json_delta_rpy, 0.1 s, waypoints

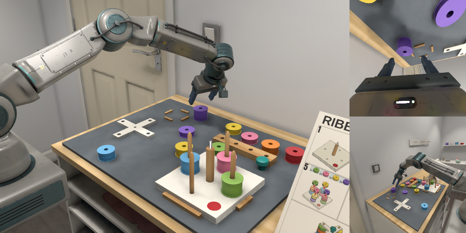R 755 -61 102, 17 53 -83, -95 32 1, 74. Base. Camera -144 -839 597, 63 65 -43, 71 -71 -3

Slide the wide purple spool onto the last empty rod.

{"arm": {"position": {"x": 13.7, "y": 16.6, "z": -18.0}, "rotation": {"roll": 0.1, "pitch": -0.1, "yaw": -1.3}}, "base": {"forward": 0.1, "left": 0.0, "turn_left": 0.0}}
